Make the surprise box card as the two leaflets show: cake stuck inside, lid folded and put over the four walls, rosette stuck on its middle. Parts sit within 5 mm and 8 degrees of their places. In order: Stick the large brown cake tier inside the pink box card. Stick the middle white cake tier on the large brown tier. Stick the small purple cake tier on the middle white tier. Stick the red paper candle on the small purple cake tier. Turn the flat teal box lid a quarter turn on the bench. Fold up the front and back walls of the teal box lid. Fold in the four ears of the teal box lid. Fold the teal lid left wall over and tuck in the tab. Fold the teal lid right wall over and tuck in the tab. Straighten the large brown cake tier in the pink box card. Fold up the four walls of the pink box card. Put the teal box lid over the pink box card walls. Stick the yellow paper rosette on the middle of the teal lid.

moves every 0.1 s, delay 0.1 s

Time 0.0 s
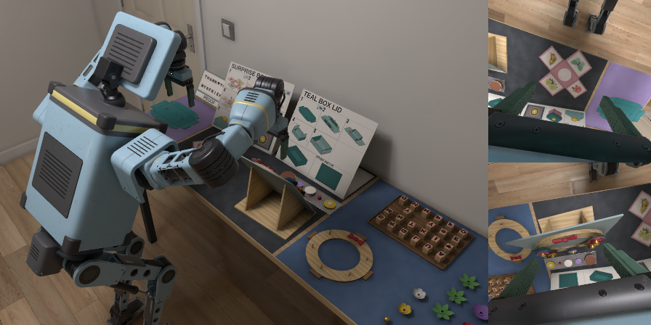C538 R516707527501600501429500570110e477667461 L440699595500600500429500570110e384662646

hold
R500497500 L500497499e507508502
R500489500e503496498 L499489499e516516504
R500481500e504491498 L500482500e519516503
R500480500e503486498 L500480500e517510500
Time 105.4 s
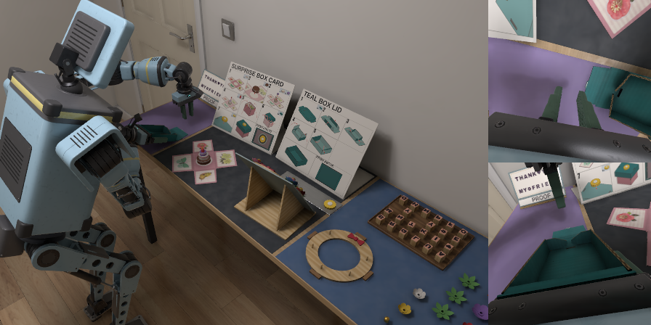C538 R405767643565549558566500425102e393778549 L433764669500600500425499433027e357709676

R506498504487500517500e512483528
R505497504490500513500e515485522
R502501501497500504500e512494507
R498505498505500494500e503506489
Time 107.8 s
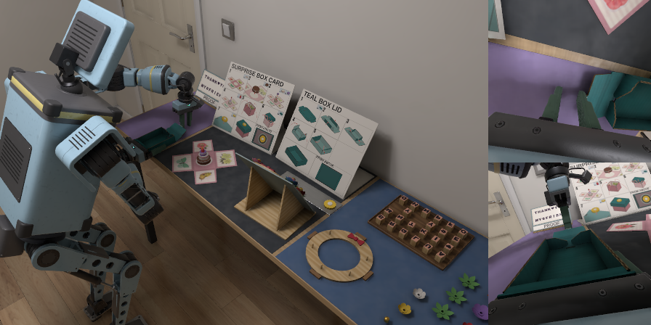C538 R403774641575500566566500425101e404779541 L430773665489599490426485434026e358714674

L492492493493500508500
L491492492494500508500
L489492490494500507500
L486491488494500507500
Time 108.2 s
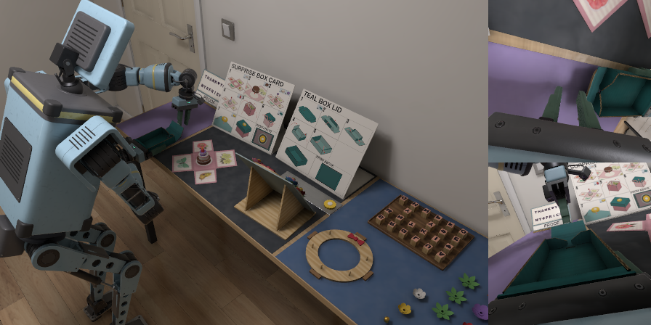C538 R403774641575500566566500425101e404779541 L426769662479596481429471436026e361713672

L482492485494500507500
L480493483495500506500
L478497482496500505500
L479501482e486502512
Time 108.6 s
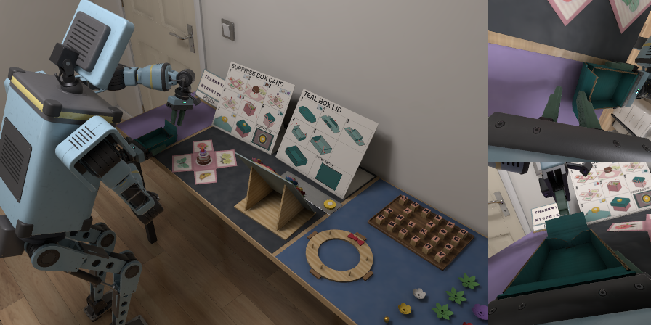C538 R403774641575500566566500425101e405779541 L419765655470592473431460439026e359713674

L482507485499500501500
L485509488
L489510491500500500500
L493509494501500499500
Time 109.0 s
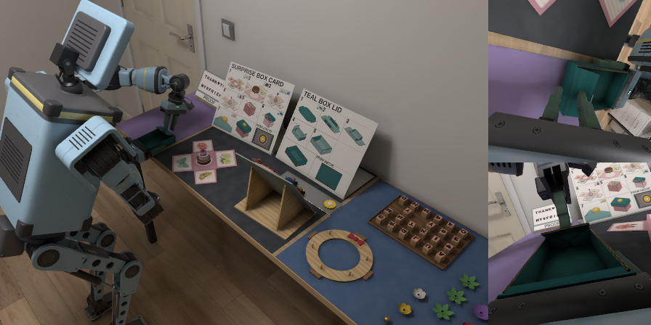C538 R403774641575500566566500425101e405779541 L412767650469591472432459439026e353715678

L496508496502500498500
L499506498503500496500
L500504500504500496500
L500504500503500496500
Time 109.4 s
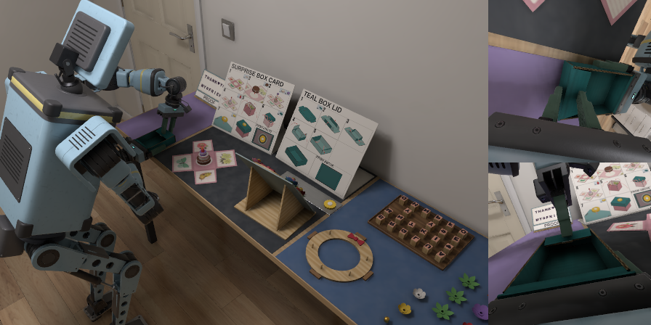C538 R403774641575501566566500425101e405779541 L411770648473593476431464438027e351716679

L500504501504500496500
L501504501504500495500
L501503501504501495500
R500502500501500500500 L500504500504500496500
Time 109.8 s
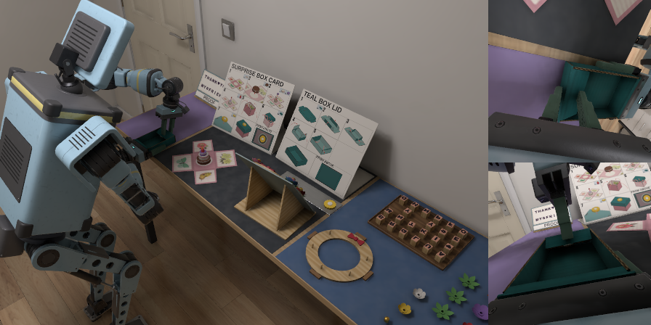C538 R403774641575501566566500425101e405779541 L411771648479596481429471436027e349716681

L500505500504500496500
L500505501504500495500
L500505501504500495500
L500506501503500496500
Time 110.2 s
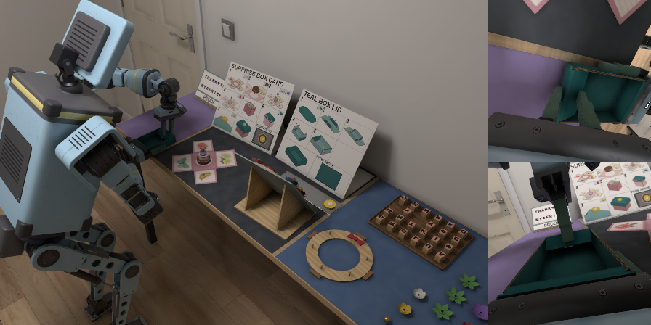C538 R403774641575501566566500425101e405779541 L411771648485598486427480435027e347715682

L500506501504500496500
L500506500504500496500
L501506500504500496500
L501506500503500496500
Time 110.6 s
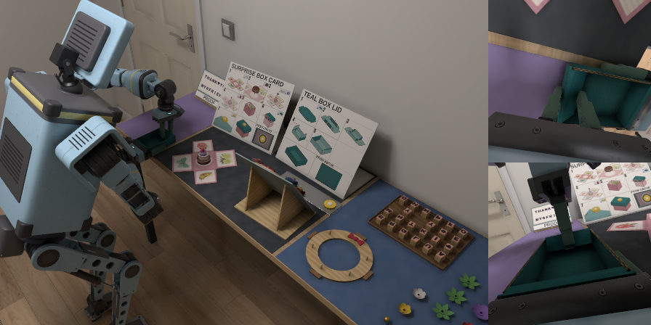C538 R403774641575501566566500425101e405779541 L411772648491599492426488434027e345715683

L500506501503500495500
L500506501504500496500
L500506501504500496500
L500506500503501496500
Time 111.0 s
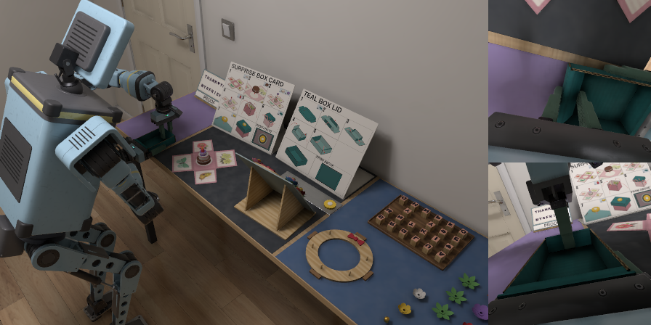C538 R403774641575501566566500425101e405779541 L411774648497600497426496433027e343716684

L500505500502501498500
L500504500
L500504500500500500500
hold
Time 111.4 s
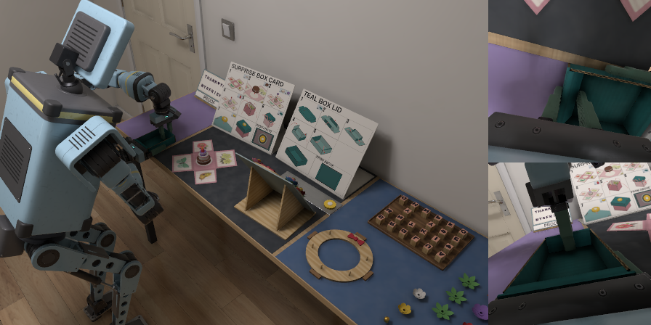C538 R403774641575501566566500425101e405779541 L411775648500600500425500434027e343716685

hold
L501501501500500500490
L502500502500500501490
L502499502500500501490
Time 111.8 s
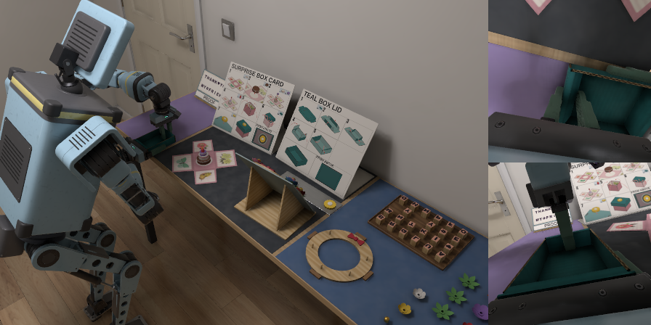C538 R402774641575500566566500425101e405779541 L411774648500600500425500433021e342716685

L502499502
L502498502500500500492
L502497502
hold
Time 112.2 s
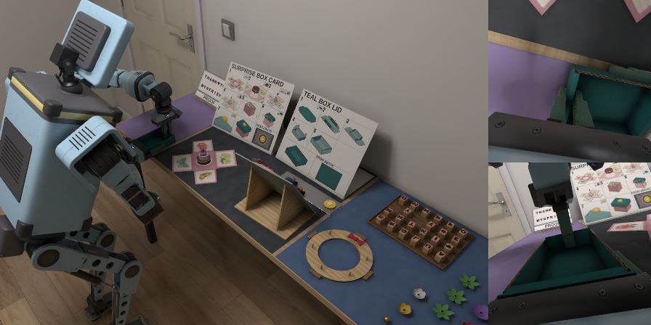C538 R402774641575499567567500425101e405779541 L412774649500600499426499433012e343716685

hold
hold
hold
R500500500500500500500 L500500500
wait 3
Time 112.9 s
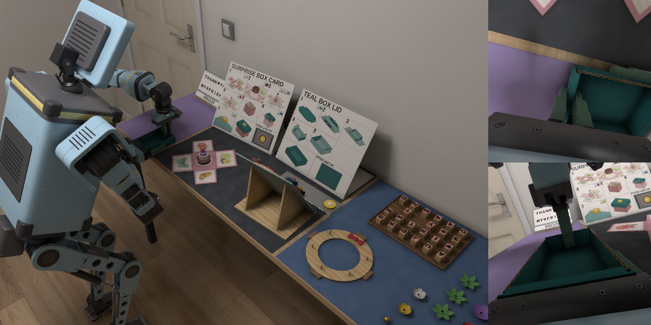C538 R402774641575499566566500425101e405779541 L412774649500600500426500433011e343716685

hold
L501500501500500500497
L501499501500500500496
L502499501
hold
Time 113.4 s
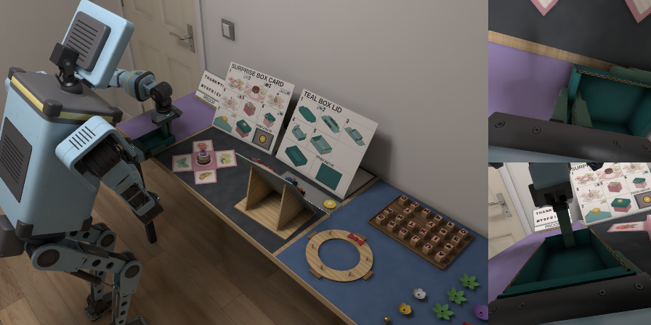C538 R402774641575499566566500425101e405779541 L412774649500600500426500433009e343715684

L501500501
L501502501500500500500
L501505501
L501507500
L500510500
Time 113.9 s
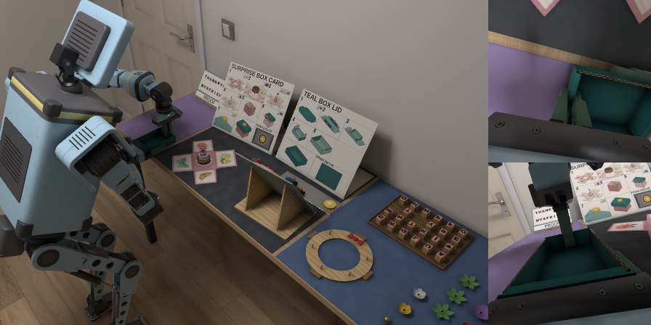C538 R403774641575500566566500425101e405779541 L412774650500600500425500433009e343716684

L500513500
hold
hold
L500508500
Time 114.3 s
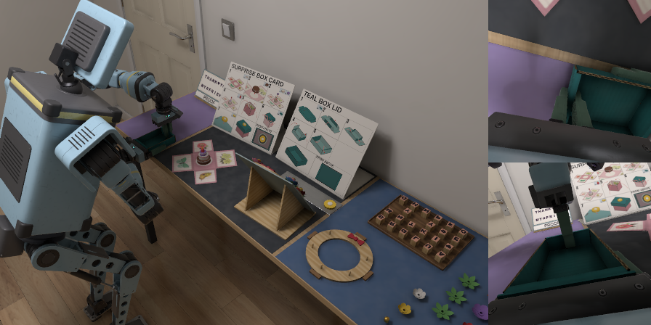C538 R403774641575500566566500425101e405779541 L412775650500600500426500433009e343716684

L500505500
L500504500
hold
hold
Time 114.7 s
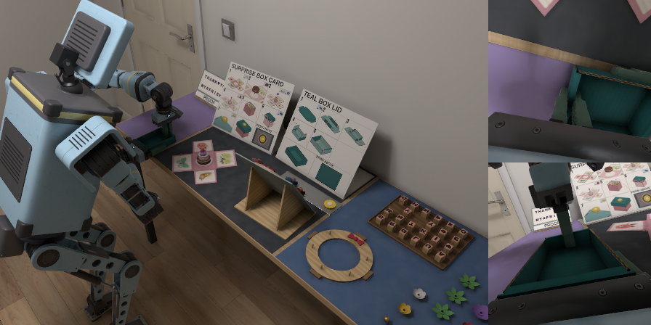C538 R403774641575500566566500425101e405779541 L412775650500600500426500433009e343716684

L500500500500500500500
hold
hold
hold
L500500500
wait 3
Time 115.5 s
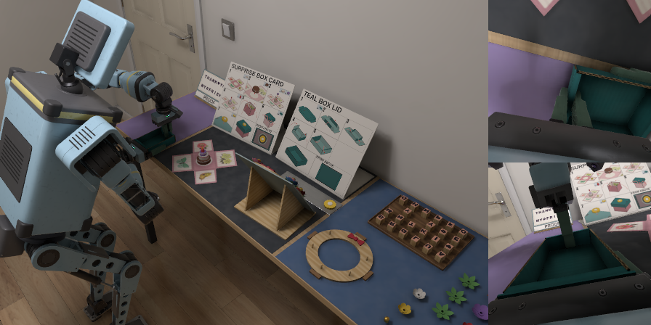C538 R402774641575499566566500425101e405779541 L412775649500600500426500433009e343716684

L500500500500500500540
L500500500500500500540
L500501500500500500540
L500501500500500500540
L500500500499500500539
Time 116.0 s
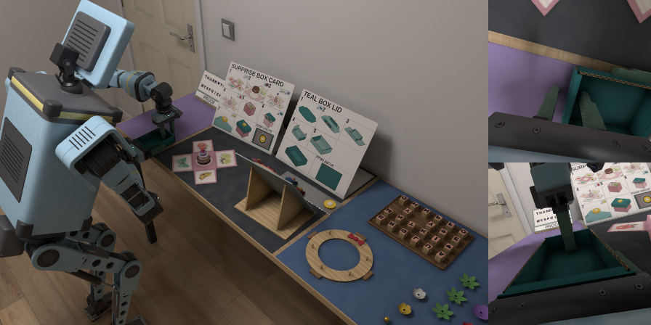C538 R402774641575499567567500425101e405779541 L412775650500600500426500433043e343716684

hold
L500500500500500500500
hold
L500498500
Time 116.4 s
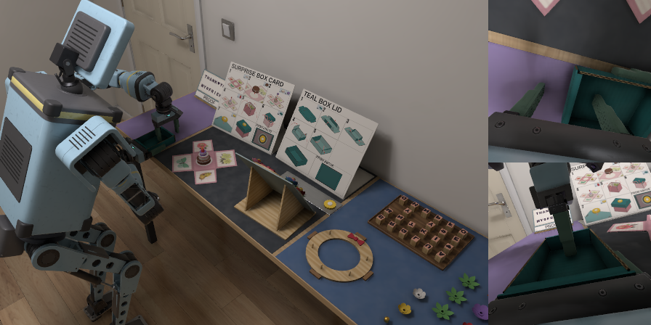C538 R402774641575499566566500425101e405779541 L412775650500600499426500433082e343716684

L500489500
L501477500501499500500
L504464499501492500500
L506457496500484500500
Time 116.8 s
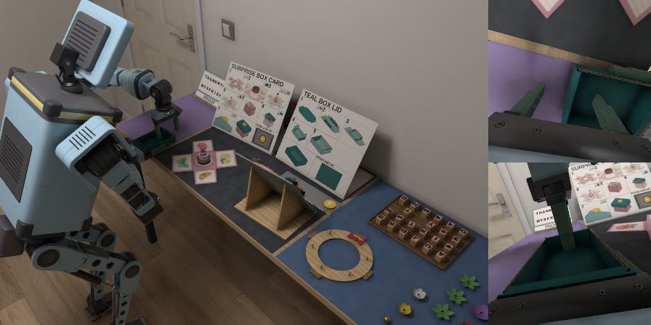C538 R402774641575499566566500425101e405779541 L412770650500600500426500433082e343714685

L509461494500477500500
R500498500501500501500 L510470493500471500500
R500487500507501507500 L511484493500469500500
R500478500514502513500 L511495493500469500500
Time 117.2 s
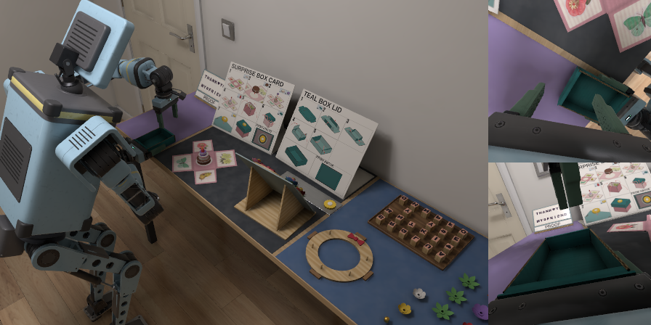C538 R402773641575499566566501425101e405779541 L416754647500600500451500413082e347706683

R500476500521501519500 L511501493500469500500
R500479499526501522500 L510502494500471500500
R500481499529501523500e492502500 L508501494500476500500
R499482499529501524500e493501501 L506501496500482500500
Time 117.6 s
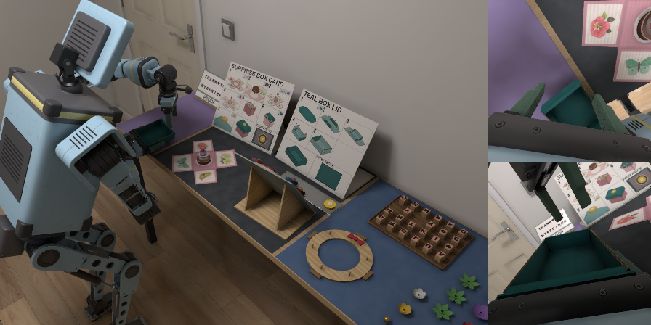C538 R402764641576500565560538430101e401780541 L420753645500600500494500400082e352706680

R499483499529500524500 L503500498500490500500
R499485499529500524500
R500490499530500524500 L500500500
R499495499530500524500
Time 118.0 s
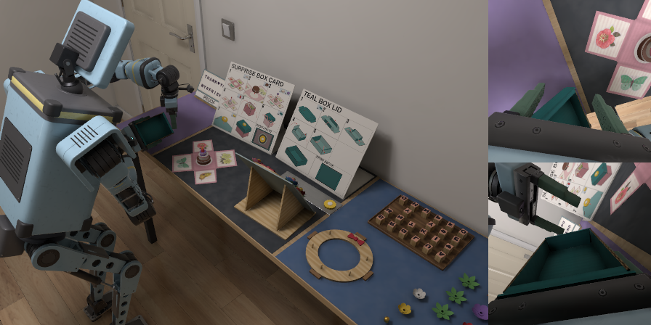C538 R402757640576500565537582456101e397781541 L422753644500600500511500401082e354706679

R499498499529501523500e491502497
R499498499529500524500
R500498500529500524500
R499500499529500525500
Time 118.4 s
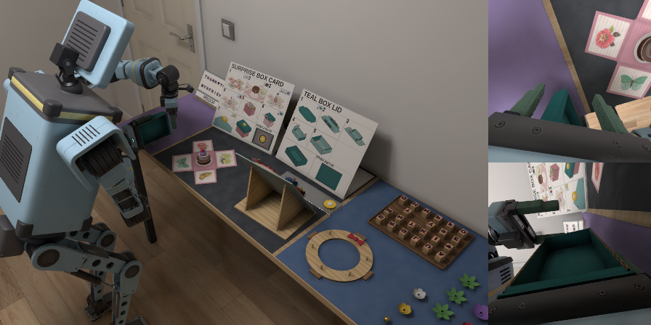C538 R402756640576500565503600497101e393782539 L422753644500600500511500401082e354706679

R499503499529500525500e491502496
R499506499529500524500
R500508499530500524500
R499509499530500524500e493501494
